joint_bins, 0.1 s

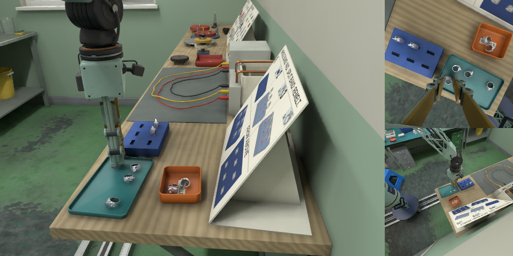R joints 22 50 89 0 41 -127, 832 -332 897, 0 0 -100, -97 -26 0, 29. Torso joints 144. Base. Camera 172 -602 1295, 89 11 -44, 11 -99 -2

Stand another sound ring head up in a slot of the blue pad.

128 129 128 128 127 128 42 128 128 128 128
